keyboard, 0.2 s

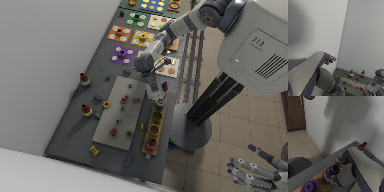R 130 747 372, 30 95 10, 29 1 -96, 18, tips 15 23 125, 15 68 125, 7 44 65, -10 42 58, -22 41 53. L 296 446 52, -57 52 63, 82 41 40, 96, tips 15 11 123, 21 -104 125, 4 -104 125, -13 -105 122, -28 -103 103. Base. Camera 860, 4 89 45, 100 -5 0

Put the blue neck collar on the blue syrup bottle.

R> f1 z4 thumb 0 -5 0 index 0 5 0
